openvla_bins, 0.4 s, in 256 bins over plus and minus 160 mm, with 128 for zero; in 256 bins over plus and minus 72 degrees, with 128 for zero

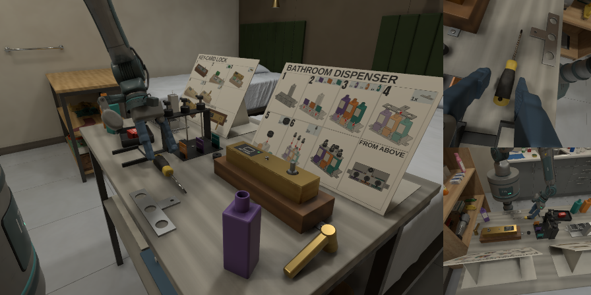R -189 22 726, 29 96 -5, -85 23 -48, 49. Camera 357, -2 -91 -40

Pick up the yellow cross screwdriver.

131 143 137 128 128 128 120
